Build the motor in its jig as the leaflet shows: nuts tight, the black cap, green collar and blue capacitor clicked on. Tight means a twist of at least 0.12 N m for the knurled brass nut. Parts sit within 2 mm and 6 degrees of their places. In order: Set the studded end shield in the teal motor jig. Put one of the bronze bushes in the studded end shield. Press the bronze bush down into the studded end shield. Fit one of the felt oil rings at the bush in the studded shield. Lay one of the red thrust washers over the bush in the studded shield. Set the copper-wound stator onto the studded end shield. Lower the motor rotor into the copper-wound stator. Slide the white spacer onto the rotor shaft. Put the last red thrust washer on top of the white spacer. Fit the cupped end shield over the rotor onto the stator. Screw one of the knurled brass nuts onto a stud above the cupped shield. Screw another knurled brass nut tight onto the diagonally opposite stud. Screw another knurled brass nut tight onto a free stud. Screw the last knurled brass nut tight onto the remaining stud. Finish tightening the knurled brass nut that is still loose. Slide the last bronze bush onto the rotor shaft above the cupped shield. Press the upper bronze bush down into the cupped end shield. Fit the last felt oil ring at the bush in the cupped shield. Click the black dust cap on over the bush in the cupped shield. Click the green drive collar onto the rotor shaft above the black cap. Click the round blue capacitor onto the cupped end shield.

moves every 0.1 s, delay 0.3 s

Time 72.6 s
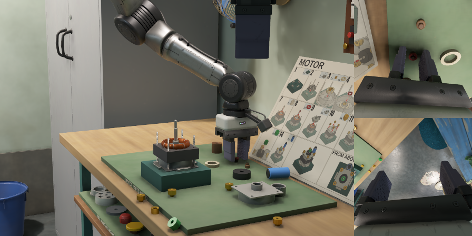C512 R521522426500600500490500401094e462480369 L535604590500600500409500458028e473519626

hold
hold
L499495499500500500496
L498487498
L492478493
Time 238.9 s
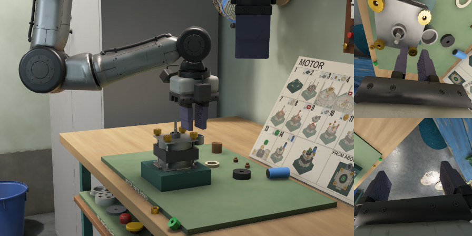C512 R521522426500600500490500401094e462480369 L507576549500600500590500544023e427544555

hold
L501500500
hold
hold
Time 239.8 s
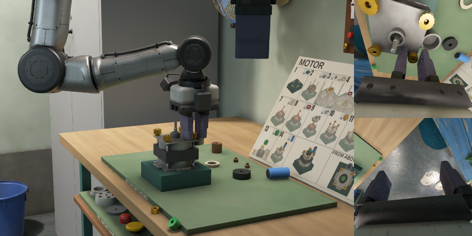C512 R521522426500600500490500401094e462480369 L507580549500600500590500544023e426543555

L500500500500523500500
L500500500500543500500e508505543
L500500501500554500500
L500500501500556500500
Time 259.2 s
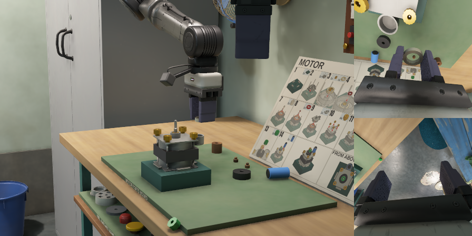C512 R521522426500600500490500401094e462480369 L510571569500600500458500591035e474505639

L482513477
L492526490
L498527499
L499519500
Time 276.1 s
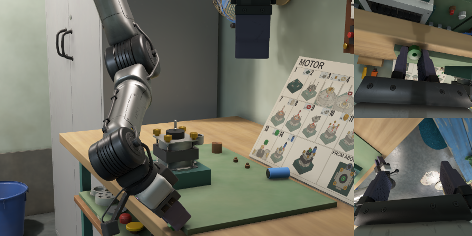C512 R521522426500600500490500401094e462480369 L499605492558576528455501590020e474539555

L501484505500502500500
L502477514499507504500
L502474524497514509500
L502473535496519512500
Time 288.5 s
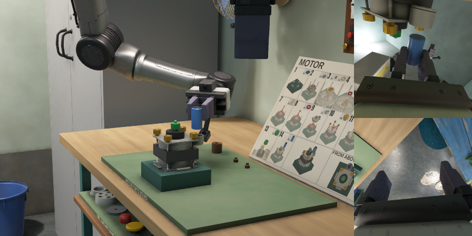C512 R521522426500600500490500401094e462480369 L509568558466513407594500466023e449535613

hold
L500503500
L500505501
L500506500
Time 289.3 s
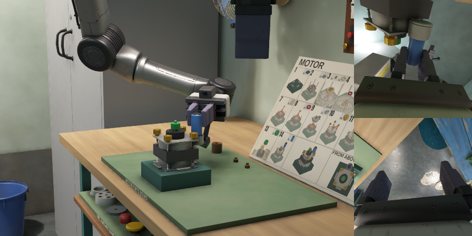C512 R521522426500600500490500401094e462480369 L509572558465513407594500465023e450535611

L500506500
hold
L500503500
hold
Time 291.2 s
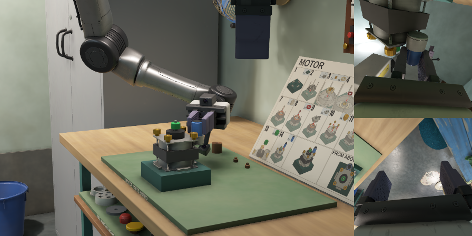C512 R521522426500600500490500401094e462480369 L509576558465512407594500465023e451536609

hold
hold
hold
L500498500
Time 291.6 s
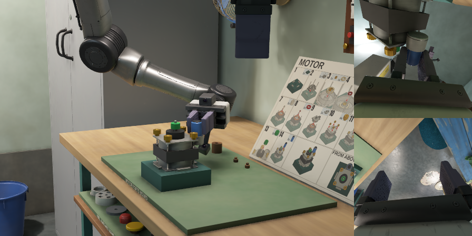C512 R521522426500600500490500401094e462480369 L509576558465513407594500465023e451536610

L500490501
L501481503
L503469509
L506461515
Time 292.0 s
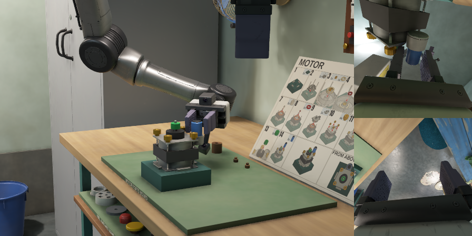C512 R521522426500600500490500401094e462480369 L509575558465513407594500465033e451536610

L508461522
L509466526
L508473524
L507480519
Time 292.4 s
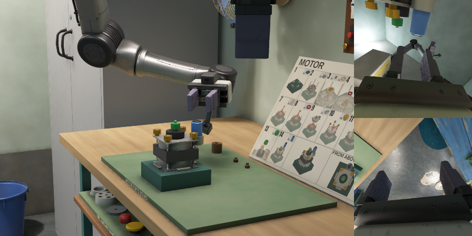C512 R521522426500600500490500401094e462480369 L511559564465513407594500465033e449532617

L504489510
hold
L500500500
hold
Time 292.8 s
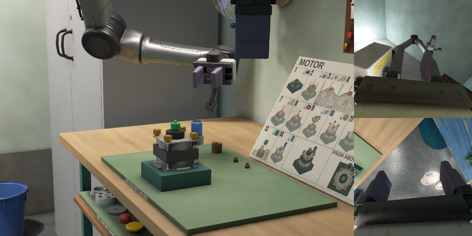C512 R521522426500600500490500401094e462480369 L514550572465513407594500465033e450528623

hold
hold
hold
hold
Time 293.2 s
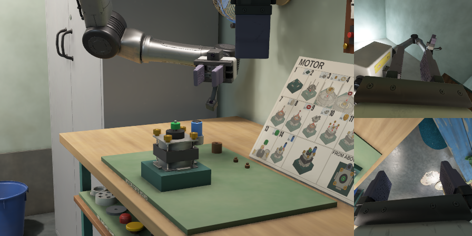C512 R521522426500600500490500401094e462480369 L514550572465513407594500465033e450528623

hold
hold
hold
hold
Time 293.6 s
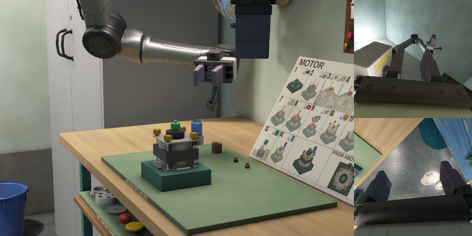C512 R521522426500600500490500401094e462480369 L514550572465513407594500465033e450528623

hold
hold
hold
hold
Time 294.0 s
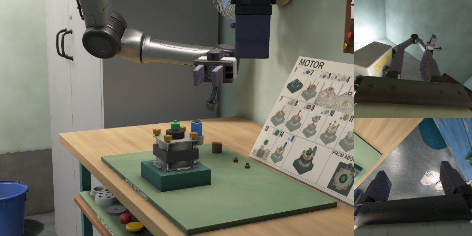C512 R521522426500600500490500401094e462480369 L514550572465513407594500465033e450528623

done
